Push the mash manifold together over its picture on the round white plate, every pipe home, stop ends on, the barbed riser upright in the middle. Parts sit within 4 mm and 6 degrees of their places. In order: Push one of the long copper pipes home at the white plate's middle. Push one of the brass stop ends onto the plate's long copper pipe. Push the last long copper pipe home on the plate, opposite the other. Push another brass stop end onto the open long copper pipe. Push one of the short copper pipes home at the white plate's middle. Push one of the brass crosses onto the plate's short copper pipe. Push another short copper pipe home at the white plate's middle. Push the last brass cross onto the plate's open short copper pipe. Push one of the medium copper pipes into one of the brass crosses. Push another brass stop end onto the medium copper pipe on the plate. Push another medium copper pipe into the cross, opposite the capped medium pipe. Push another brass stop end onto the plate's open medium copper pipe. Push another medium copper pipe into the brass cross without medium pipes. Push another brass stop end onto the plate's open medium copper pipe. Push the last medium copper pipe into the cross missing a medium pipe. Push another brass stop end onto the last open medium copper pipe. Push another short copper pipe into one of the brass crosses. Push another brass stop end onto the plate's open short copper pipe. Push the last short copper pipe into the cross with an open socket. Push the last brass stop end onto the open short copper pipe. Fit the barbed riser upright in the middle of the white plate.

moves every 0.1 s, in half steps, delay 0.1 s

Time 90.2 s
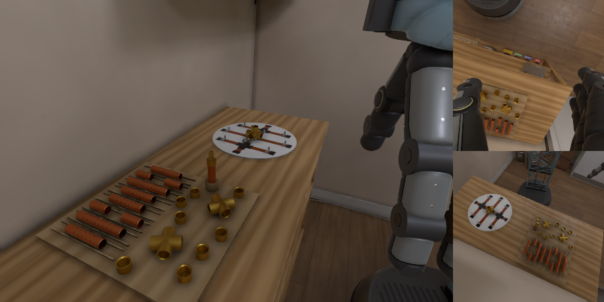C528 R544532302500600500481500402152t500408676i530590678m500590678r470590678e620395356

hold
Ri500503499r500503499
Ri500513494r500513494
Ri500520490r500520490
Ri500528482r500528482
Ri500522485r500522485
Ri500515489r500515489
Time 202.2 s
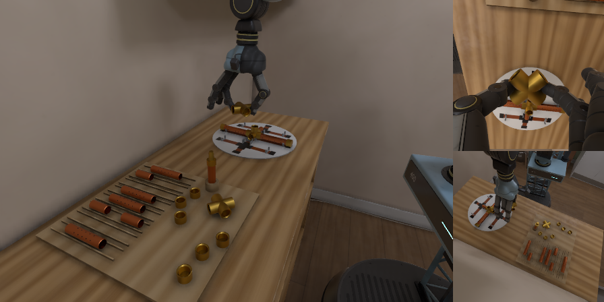C528 R516560445497600501413497548043t500464675i530595676m500531678r470595676e608441392

R550500613500544500500
R550500613500542500500
R550498613502542499500
R550498613502542499500
R552500612502542499500
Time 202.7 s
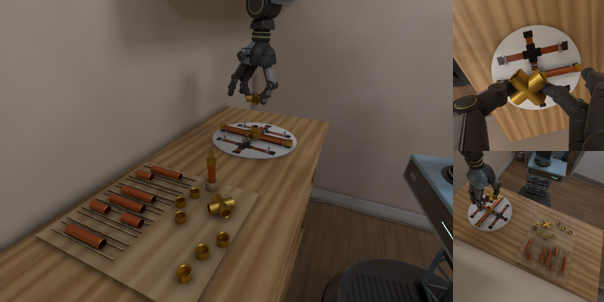C528 R529560475498600501438498578043t500464675i530595676m500531678r470595676e605444400

R550504613500542500500
R549512612501542502500e473524543
R545532600501538502500
R538550582502532499500
R524568555502520499500
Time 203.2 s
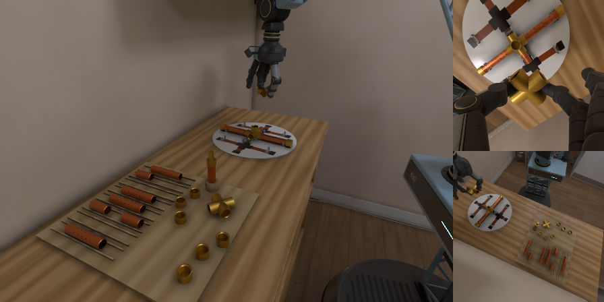C528 R542564503498600502470498595043t500464675i530595676m500531678r470595676e598451412

R513578528502510499500
R503580507
R500580500
R499576498501500502500
R500568497
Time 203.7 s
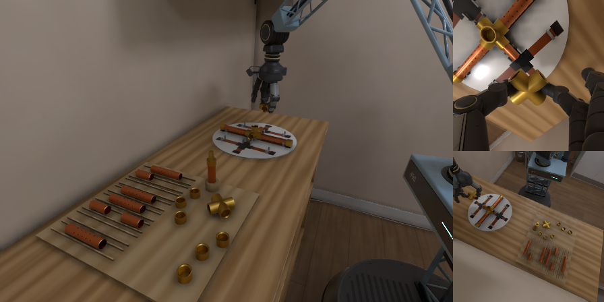C528 R544585509500600502477498597043t500464675i530595676m500531678r470595676e592457420

R499542498
R500516500
hold
hold
R500508500
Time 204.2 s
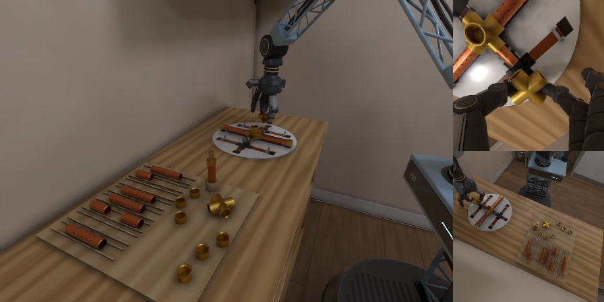C528 R544592508499600502477498597043t500464675i530595676m500531678r470595676e590459421

R500518500
R500516500
hold
hold
hold
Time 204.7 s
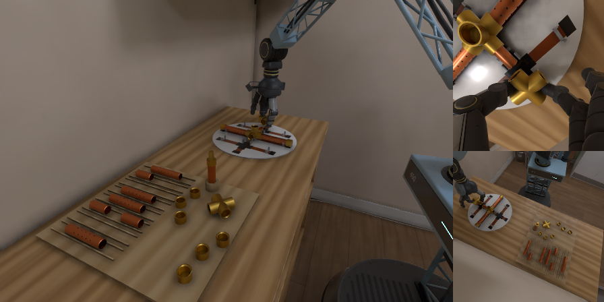C528 R544595508499600502477497597043t500464675i530595676m500531678r470595676e589460422

R497506500
R496512498500498500500
R497520500
R500524500
R500524500
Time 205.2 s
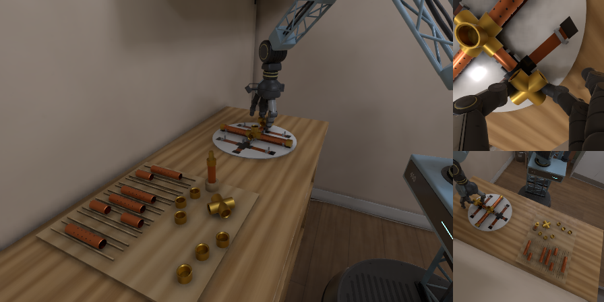C528 R544597508499600502476497597043t500464675i530595676m500531678r470595676e588461423

R499520498t500514497m500480495
R500510500t500505499m500493499
R500504500t500499500m500500501
Rm500500499
Rt500499500m500500499
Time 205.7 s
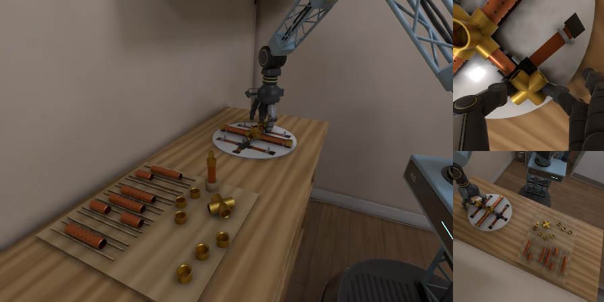C528 R544602508499600502476497597046t500463676i530595676m500533679r470595676e587463425

Rt500499500m500500499
Rt500497500m500502500
Rt500493500i500510495m500506500r500510495
Rt500493500i500519489m500508500r500517491
Rt500496500i500520488m500506500r500517490
R500494500t500499500i500519487m500502500r500516489
R500480500t500501500i500513491r500512491
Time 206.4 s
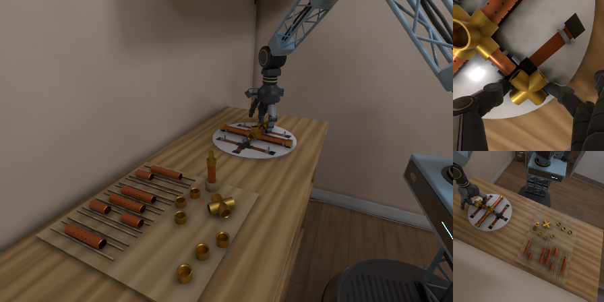C528 R544601508499600502476498597061t500457676i530615664m500541678r470613666e587463424

R500466500i500509493m500499500r500512490
R500464500500496500500t500505500m500495500
R503470503502490499500t500508500i500502498m500492500
R506482508502472499500t500511500m500489500
R510492512500452500500t500501500m500499500
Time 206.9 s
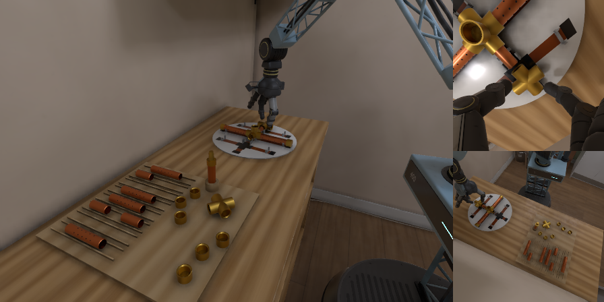C528 R544594509499600503467497594047t500463676i530624657m500534678r470625657e590460423

R511498517500438500500t500505499i500498502m500492498r500498502
R512500518500432500500t500501500i500501500m500499500r500500501
R512498518500432500500t500504500m500496500e519502523
R512500518500436500500t500504500m500498501e507504515
R508504514500452500500e499506508
